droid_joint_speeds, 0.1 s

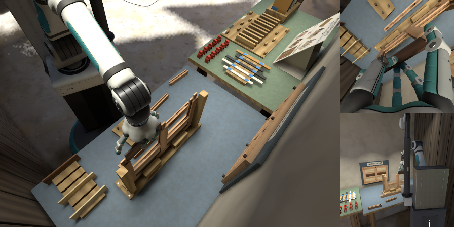R joints -14 17 97 4 66 -9, 566 143 319, -2 6 -100, 93 36 0, 3, tips 0 -10 147, 89 -29 145, 6 7 147, -6 7 147, -89 -29 145. Torso joints 649. Base. Camera 845 70 934, -46 27 -85, 44 89 5

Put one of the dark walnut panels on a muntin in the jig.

[0.00, 0.00, 0.00, 0.00, 0.00, 0.00, 1.00, 0.000, 0.000, 0.000, 0.000, 0.000, 0.000, 0.000, 0.000, 0.000, 0.000, 0.000, 0.000, 0.000, 0.000, 0.000, 0.000, 0.000, 0.000, 0.00]
